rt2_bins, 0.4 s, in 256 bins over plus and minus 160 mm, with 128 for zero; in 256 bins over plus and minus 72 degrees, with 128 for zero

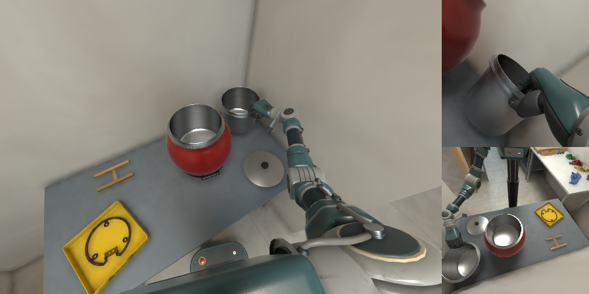R 708 -310 188, 48 18 -86, 71 49 51, 0, tips 17 41 122, 20 55 125, 4 52 124, -13 54 121, -27 63 109. Base. Head -12 56. Camera 126 -20 817, 54 -11 -83, -21 -98 0

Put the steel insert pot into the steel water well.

0 128 128 136 128 127 128 255 127 128 128 128 128 128 128 128 128 129 128 128 127 128 128 128 128 128 128 128
